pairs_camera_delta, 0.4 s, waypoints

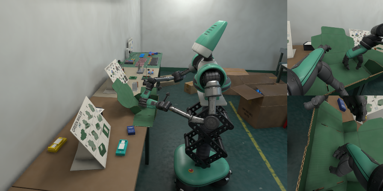R 27 82 1758, 1 81 58, -58 48 -66, 35, tips 15 21 124, 21 70 125, 4 72 125, -12 73 122, -27 75 109. L 48 72 1611, -16 24 96, 92 40 6, 96, tips 20 37 106, 21 -130 107, 4 -130 108, -13 -131 105, -30 -124 85. Base. Camera 824, 0 -91 -41

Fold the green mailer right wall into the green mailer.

R: position x=+1 y=+11 z=+6 rotation rx=+0.9 ry=+0.4 rz=-1.1 grip=+11 thumb thumb_x=+0 thumb_y=-1 thumb_z=+0 index index_x=+3 index_y=+22 index_z=+1 middle middle_x=+0 middle_y=+0 middle_z=+0 ring ring_x=+0 ring_y=+0 ring_z=+0 little little_x=+0 little_y=+0 little_z=+0 | L: position x=-30 y=+4 z=+4 rotation rx=-0.4 ry=+0.9 rz=-2.8 thumb thumb_x=-10 thumb_y=-3 thumb_z=+2 index index_x=+0 index_y=+1 index_z=+1 middle middle_x=+0 middle_y=+0 middle_z=+0 ring ring_x=+0 ring_y=+1 ring_z=+1 little little_x=+0 little_y=+0 little_z=-1 | base forward=+0 left=+0 turn_left=+0.0
